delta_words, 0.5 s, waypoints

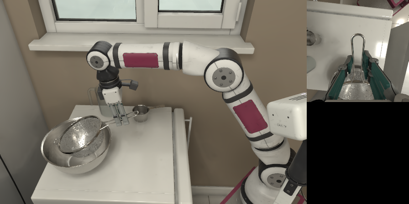R -112 560 654, 17 99 2, 6 1 -100, 25. Camera 791, 0 60 80, 100 0 0

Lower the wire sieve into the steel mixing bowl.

R left 1 down 55 near 1 tipaway 0 close 25
